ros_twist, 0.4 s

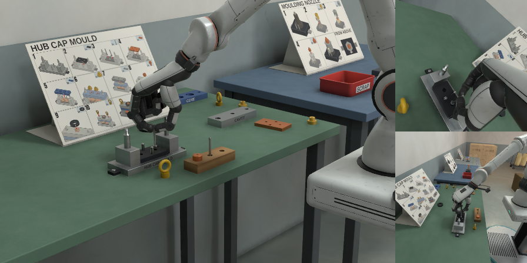R 598 252 73, 0 4 -100, 89 46 2, 0, tips 25 54 154, 26 76 156, 10 64 89, -15 61 80, -31 60 73. Base. Camera -550 1365 608, 63 -71 -32, -75 -67 -1

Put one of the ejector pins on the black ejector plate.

twist: {linear: {x: 0.000, y: -0.006, z: -0.004}, angular: {x: 0.00, y: 0.00, z: 0.00}}
gripper: {position: 0.000}
thumb: {thumb_x: 0.000, thumb_y: 0.000, thumb_z: 0.000}
index: {index_x: 0.000, index_y: 0.000, index_z: 0.000}
middle: {middle_x: 0.000, middle_y: 0.000, middle_z: 0.000}
ring: {ring_x: 0.000, ring_y: 0.000, ring_z: 0.000}
little: {little_x: 0.000, little_y: 0.000, little_z: 0.000}
cmd_vel: {linear: {x: 0.000, y: 0.000}, angular: {z: 0.000}}
